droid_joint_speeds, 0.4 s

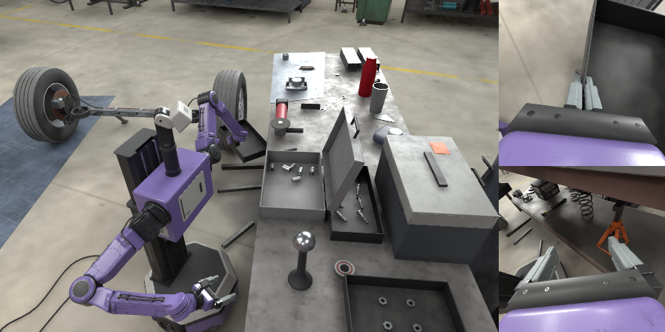R joints 128 116 40 128 -38 -60 128, 397 -258 731, 36 82 -44, 92 -40 -1, 94. L joints 31 137 78 113 49 62 125, -65 710 661, -58 42 -70, 59 81 0, 8. Torso joints 512. Camera 829 -882 1933, -34 70 -63, 91 41 -3

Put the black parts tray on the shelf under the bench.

[0.00, 0.00, -0.01, 0.00, 0.00, 0.00, -0.01, 0.00, -0.22, -0.45, 0.39, 0.32, -0.57, 0.63, 0.39, 1.00, 0.002]
